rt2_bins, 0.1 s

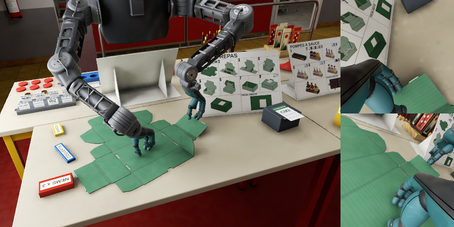R 536 -110 818, 2 -2 -100, -61 79 -3, 31, tips 15 24 124, 24 69 126, 7 71 126, -10 40 66. L 426 150 854, 12 -32 -94, 33 -88 34, 30, tips 15 -24 124, 24 -70 126, 6 -68 125, -10 -40 66. Base. Camera 1353 -245 1474, -82 25 -51, 31 95 -3

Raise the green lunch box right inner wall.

0 128 128 128 128 128 128 154 128 128 128 128 128 128 128 128 128 128 128 128 128 130 123 129 129 128 180 128 128 128 128 128 128 128 128 128 128 128 128 128 128 128
